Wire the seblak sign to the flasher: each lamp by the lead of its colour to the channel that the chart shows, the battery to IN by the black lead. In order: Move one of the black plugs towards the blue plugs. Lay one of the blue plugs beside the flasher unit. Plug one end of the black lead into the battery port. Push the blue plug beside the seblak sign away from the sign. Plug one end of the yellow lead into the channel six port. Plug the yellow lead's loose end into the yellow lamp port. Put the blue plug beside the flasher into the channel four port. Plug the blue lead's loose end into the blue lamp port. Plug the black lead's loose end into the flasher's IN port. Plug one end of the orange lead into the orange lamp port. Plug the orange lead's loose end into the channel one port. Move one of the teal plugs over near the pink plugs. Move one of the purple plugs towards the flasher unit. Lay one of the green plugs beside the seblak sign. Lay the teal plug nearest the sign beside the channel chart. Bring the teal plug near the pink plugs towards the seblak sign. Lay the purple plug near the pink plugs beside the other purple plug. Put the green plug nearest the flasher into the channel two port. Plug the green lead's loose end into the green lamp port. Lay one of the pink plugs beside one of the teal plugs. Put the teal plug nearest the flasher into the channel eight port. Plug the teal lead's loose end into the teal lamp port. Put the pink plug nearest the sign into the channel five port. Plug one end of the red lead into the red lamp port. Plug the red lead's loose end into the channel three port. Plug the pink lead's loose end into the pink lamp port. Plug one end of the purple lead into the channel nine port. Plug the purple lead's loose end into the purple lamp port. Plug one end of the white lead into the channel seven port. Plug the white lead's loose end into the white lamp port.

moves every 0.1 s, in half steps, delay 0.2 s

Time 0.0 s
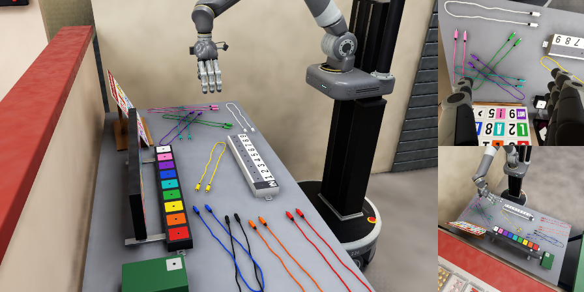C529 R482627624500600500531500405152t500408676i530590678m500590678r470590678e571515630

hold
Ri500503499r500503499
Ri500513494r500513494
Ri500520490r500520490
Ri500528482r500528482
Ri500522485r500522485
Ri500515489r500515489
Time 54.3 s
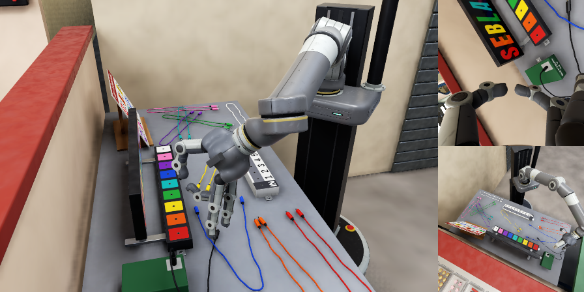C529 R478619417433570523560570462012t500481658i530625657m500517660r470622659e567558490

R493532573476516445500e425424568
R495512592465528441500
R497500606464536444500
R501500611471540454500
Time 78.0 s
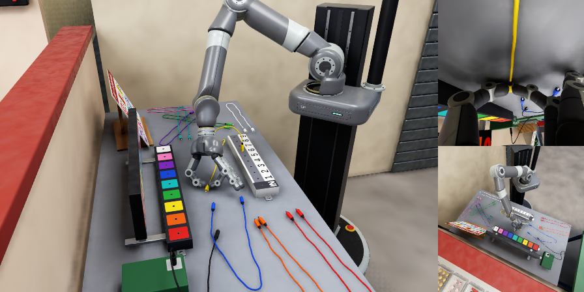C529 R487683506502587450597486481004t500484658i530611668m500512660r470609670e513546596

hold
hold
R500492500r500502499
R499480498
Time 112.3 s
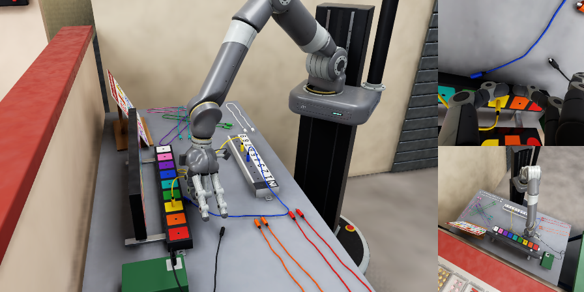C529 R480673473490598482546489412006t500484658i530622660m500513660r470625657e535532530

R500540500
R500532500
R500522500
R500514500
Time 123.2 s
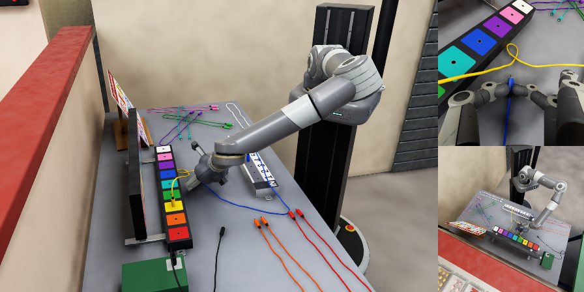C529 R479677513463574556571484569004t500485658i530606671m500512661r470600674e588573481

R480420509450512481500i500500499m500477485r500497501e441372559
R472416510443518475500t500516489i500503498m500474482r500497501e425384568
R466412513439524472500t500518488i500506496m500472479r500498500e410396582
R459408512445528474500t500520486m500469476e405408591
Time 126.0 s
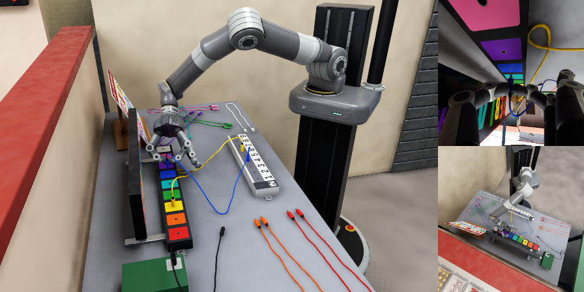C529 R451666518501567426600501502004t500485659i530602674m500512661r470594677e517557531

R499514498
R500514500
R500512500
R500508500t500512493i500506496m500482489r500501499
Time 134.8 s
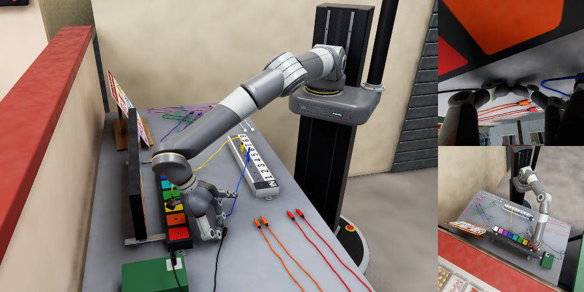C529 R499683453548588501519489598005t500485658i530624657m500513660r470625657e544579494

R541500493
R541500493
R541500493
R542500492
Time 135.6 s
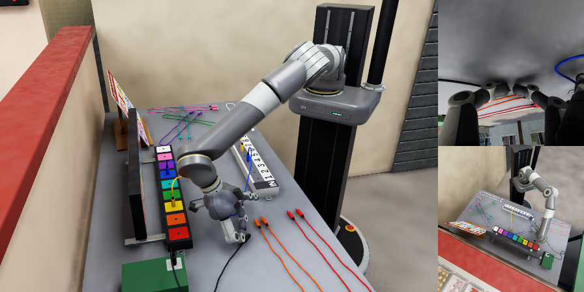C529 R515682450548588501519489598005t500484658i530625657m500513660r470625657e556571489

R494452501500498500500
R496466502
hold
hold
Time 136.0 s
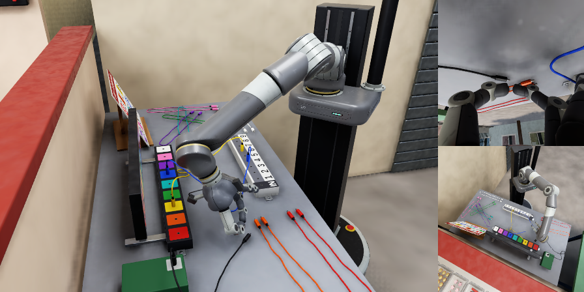C529 R514674450548588501518489598005t500484658i530625657m500513660r470625657e557566491

hold
hold
hold
hold
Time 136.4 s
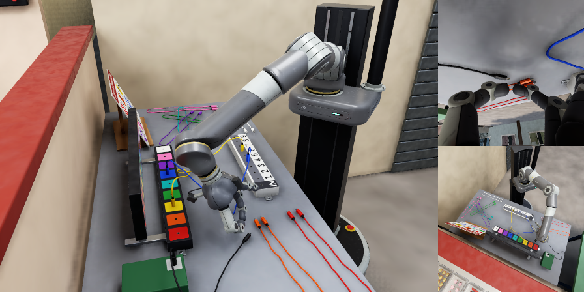C529 R514674450548588501518489598005t500484658i530625657m500513660r470625657e557566491

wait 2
R500488500t500496500m500504500
R500472500t500495500m500505500
R501450497501496502500
R500430496499488503500m500503500
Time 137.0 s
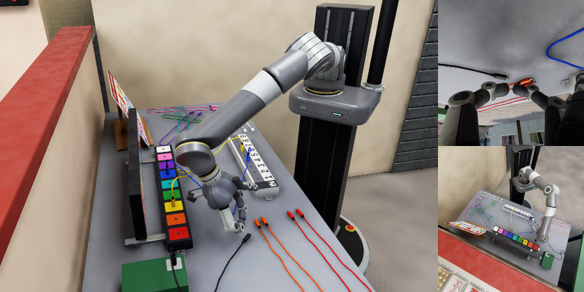C529 R513672450548588501518489598008t500483658i530625657m500515660r470625657e557564491

R500410491498474505500
R502400486498458505500
R504402480498444505500
R501414478499434507500
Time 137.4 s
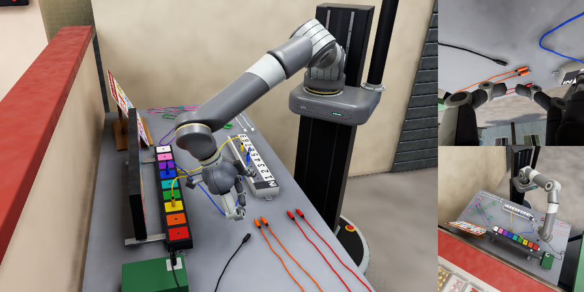C529 R513655449544589506504491599015t500480658i530625657m500518660r470625657e560555494

R501444478502432504500
R503478477504432498500
R503524477505432496500
R501562478506432493500
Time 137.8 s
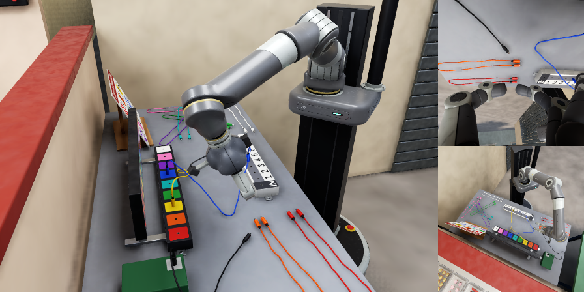C529 R513639444533591525457491590016t500480658i530625657m500519660r470625657e559556494

R503590481507442492500
R501600487507456492500
R501594493504474494500
R501582497501488497500
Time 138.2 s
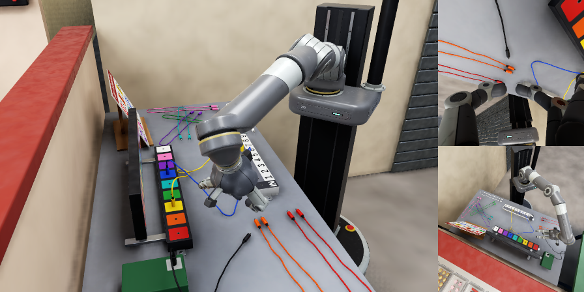C529 R514654440521588542420490560016t500480658i530625657m500519660r470625657e556576488

R499558498
R499536498
R499516498
R500504500500500500500
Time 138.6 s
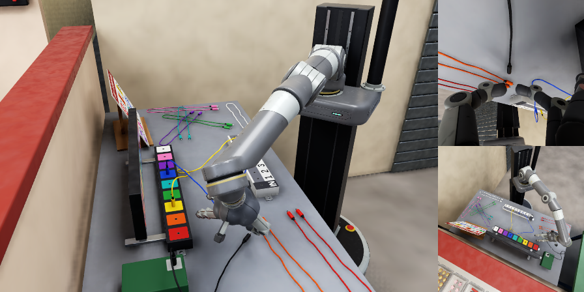C529 R514669440519587546415491552016t500480658i530625657m500519660r470625657e554586487

hold
hold
hold
hold
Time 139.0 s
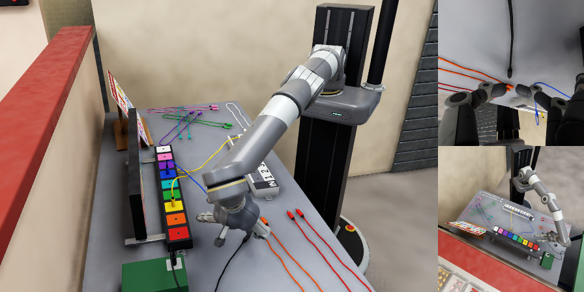C529 R514671440519587546415491552016t500480658i530625657m500519660r470625657e554587487

R504518509
R507536516500502500500
R509542516502504499500
R509540511
R506532508
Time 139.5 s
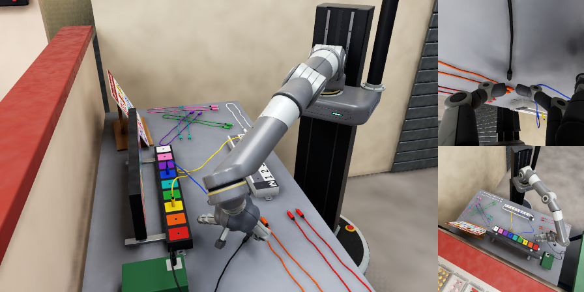C529 R515676442520587546416491553016t500480658i530625657m500519660r470625657e555587487

R501522502
R500514500
R500510500
R500504500
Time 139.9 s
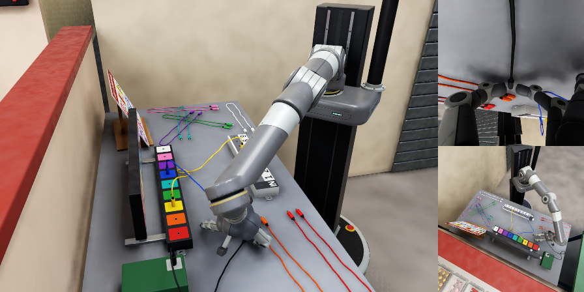C529 R516682443520586546416491553016t500480658i530625657m500519660r470625657e556589487

hold
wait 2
Rt500505500m500495500
Rt500506500
R500500500m500495500
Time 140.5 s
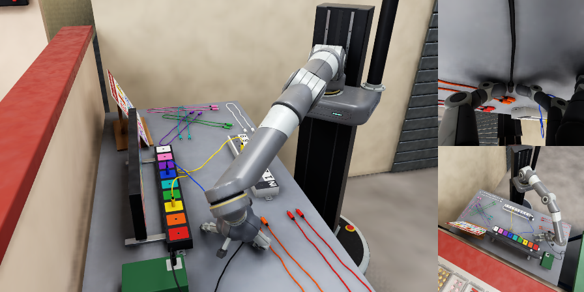C529 R516683443520586546416491553015t500480658i530625657m500518660r470625657e556589487

Rt500504500m500495500
Rt500503500m500495500
Rt500501498i500499501m500495497r500499501
Ri500496503m500495496r500497502
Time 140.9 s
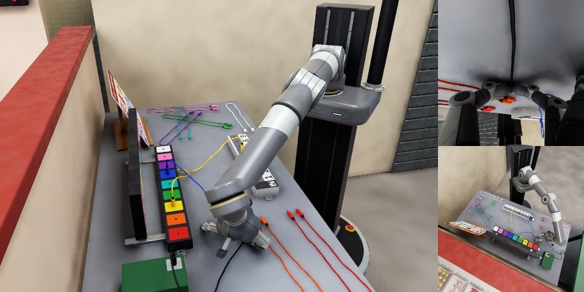C529 R516683443520586546416491553005t500485658i530625657m500513661r470625657e556589487

Rt500504497i500494505m500492495r500496503
Ri500494505r500496504
Rt500506498i500496504r500494505
Rt500506497i500494504m500491496r500493505
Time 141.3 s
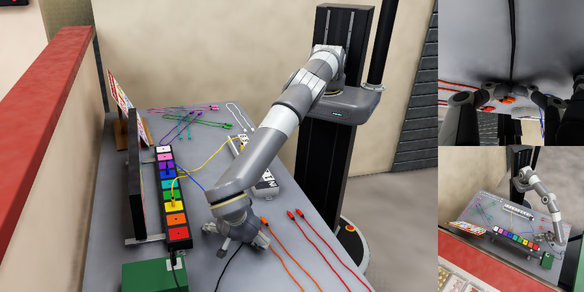C529 R516683443520586546416491553005t500484658i530620660m500512660r470621660e556589487

Rt500507497i500492506
Rt500507496i500494504m500489495r500495504
Ri500494504m500489494
Rt500508495m500488493r500497502
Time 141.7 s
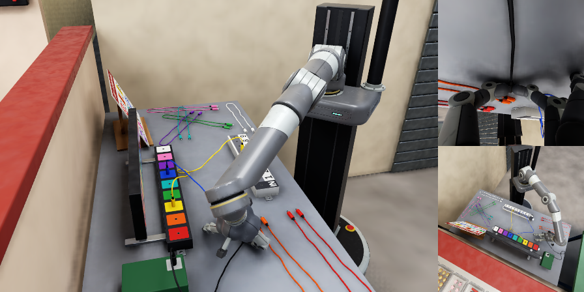C529 R515683443520586546416490553004t500485658i530617663m500513661r470614665e556589487

Ri500495504m500487492
Rm500486492
Rt500509495i500495504r500499501
Ri500493505m500485491
Rt500510494m500484491r500498501
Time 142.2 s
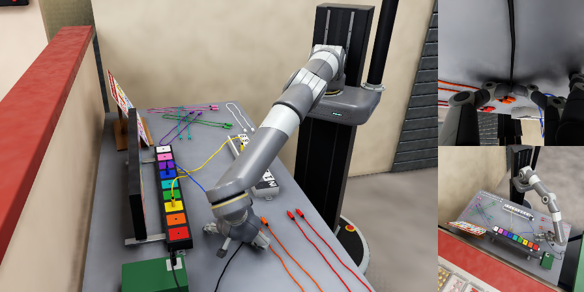C529 R515683443519586546416490553004t500485658i530616664m500513661r470611667e556589486

hold
Rt500511493m500483490r500498501
Rt500508495i500495504m500487492
Rt500503499i500498501m500495498
Rt500499500i500500499m500501500r500501500
Rt500498500i500500499m500502500
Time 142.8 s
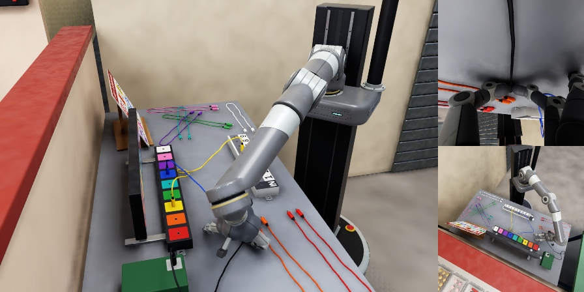C529 R515683443519587546416490553004t500485658i530616664m500512661r470609669e556589486

Ri500499501
Ri500500501
Ri500500501
Ri500498502
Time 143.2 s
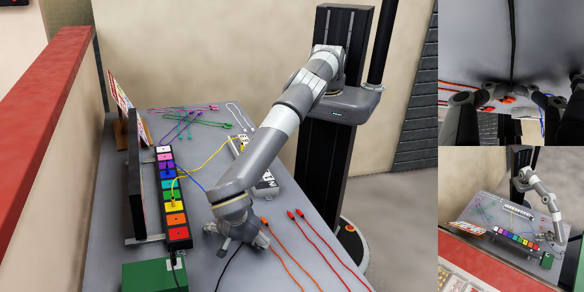C529 R516683443519586546416490553007t500483658i530617663m500514661r470610669e556589486

hold
Ri500499501
hold
hold
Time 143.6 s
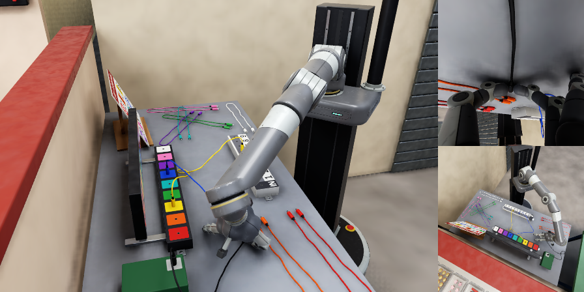C529 R516683443519586546416490553008t500483658i530618663m500514661r470610669e556589486

Rt500505499i500506495m500494499r500515488
hold
Rt500505500i500506495
Rt500503498i500503497m500494496r500504496
Ri500499500m500493495r500497502
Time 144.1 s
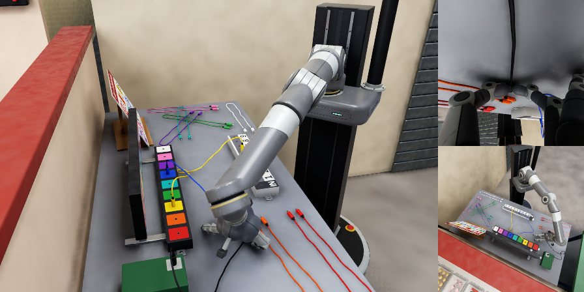C529 R516683443520586546416491553005t500485659i530623659m500513661r470623658e556589487

Rt500503497i500497502m500492495r500495505
Rt500504497i500493505m500492495r500496504
Rt500505497i500495504m500491495r500495504
Rt500506497i500496504m500490495r500498502
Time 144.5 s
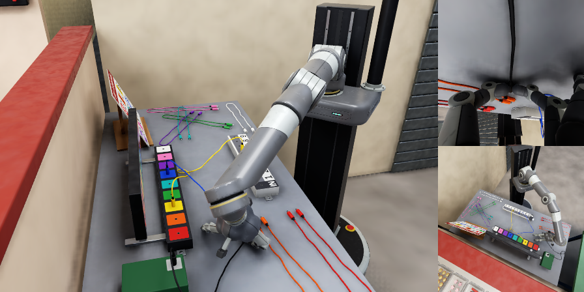C529 R516683443520586546416491553005t500484658i530621660m500512660r470621660e556589487

hold
Rt500507496i500494505m500489494r500503497
R500496500t500508495i500496503m500488493r500502498
R500486500
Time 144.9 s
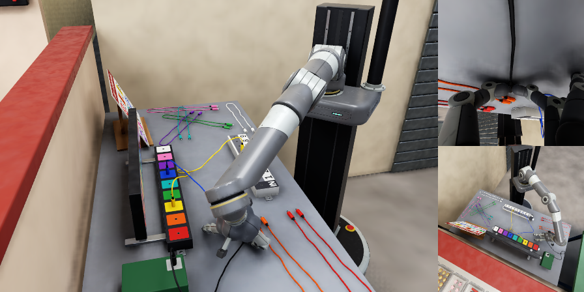C529 R515683443520586546416491553004t500484658i530619662m500512660r470616664e556589487

R501466502t500509495i500497502m500486492r500502498
R500442500i500496503
R500422500t500510494i500496503m500485491
R500408500
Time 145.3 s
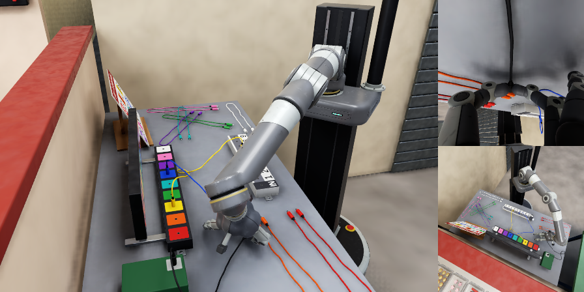C529 R516676443520587546416491553004t500485658i530614665m500512660r470612668e557583487

R498400505499498498500i500497502m500483490r500504497
R494396511495496494500
R485400526485490487500t500511493m500482489e509410525
R475412546473482479500t500512493i500498501m500481489e505392540
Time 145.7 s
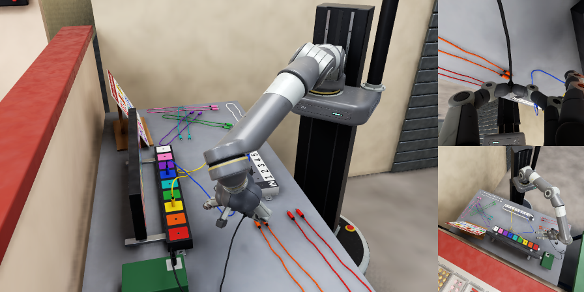C529 R515654444521587544415494552004t500485658i530611668m500512661r470611668e559568489

R468430565464474472500e487384563
R463450578454466470500t500513492i500497502m500480488r500502498
R464470586445464470500i500496502m500480487
R475486586441462471500t500514491m500479486r500502499
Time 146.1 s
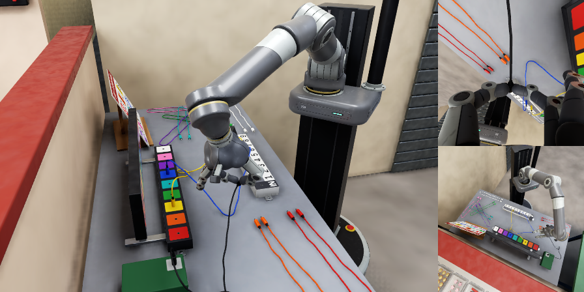C529 R508639457531592524408523532004t500485659i530608669m500512661r470612668e557542502

R485496583438462475500
R499500581436462478500i500498501m500478485r500503497
R515500577434462484500t500515490i500498501m500477484r500501499
R530500572433466488500m500476484r500498501
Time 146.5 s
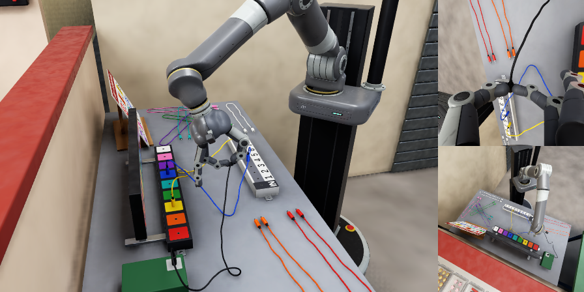C529 R506637475547588492412546486004t500485659i530605671m500512661r470612667e547527525

R543502566434470490500t500516489i500498501m500476483r500494504
R552504562433472493500i500498501m500475482
R558508557435474496500
R563524553437476497500t500517488i500497502m500474481r500496502
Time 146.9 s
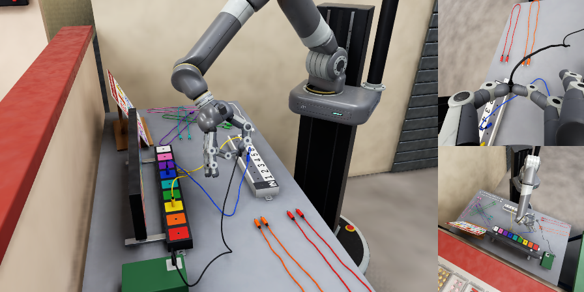C529 R515637489558572462424532444004t500485659i530603672m500512661r470608670e541519544

R562542545443480499500
R544566531458488499500t500518488i500497502m500473480r500497502e439546525
R528584518476494500500t500518487i500497501m500472479r500496502
R514586507
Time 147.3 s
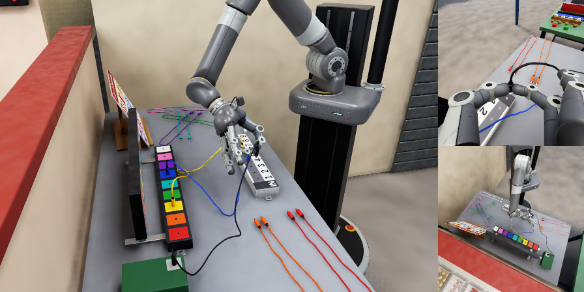C529 R528646498564553445433503426004t500485659i530600674m500512661r470604672e530524555

R503576503497500499500t500520487i500498501m500470478
R499554503500500500500t500520486i500498501m500469477r500497501
R499532503r500496502
R500514500
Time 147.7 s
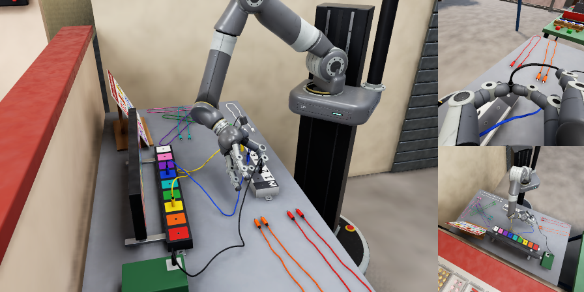C529 R529662499566549443434500424004t500485659i530597675m500512661r470600674e519537554

Rt500518488i500497501m500472480r500495502
R500500500t500515491i500493503m500477485r500494503
Rt500511493i500493503m500482489r500494502
Rt500511494i500497501m500483490r500497501
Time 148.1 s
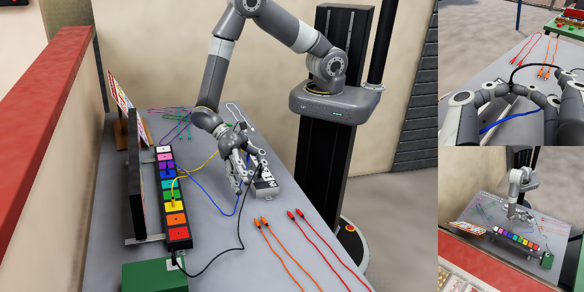C529 R530664499565550443434500425004t500485659i530594676m500512661r470594677e519538554

R504506498i500501500r500500499
R509514496499500498500i500503499r500503499
R511518495
R507518497499500498500
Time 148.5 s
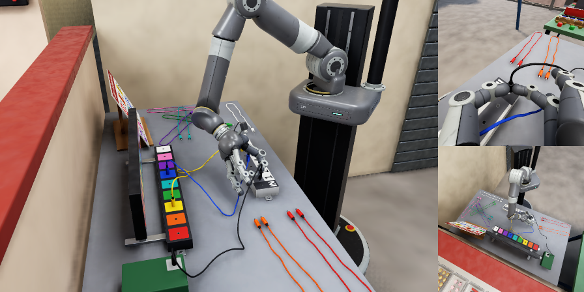C529 R531665499566550443434500424004t500485659i530592678m500512661r470592677e518539553

R504514498i500502499
R502514499
R500512500
R500510500
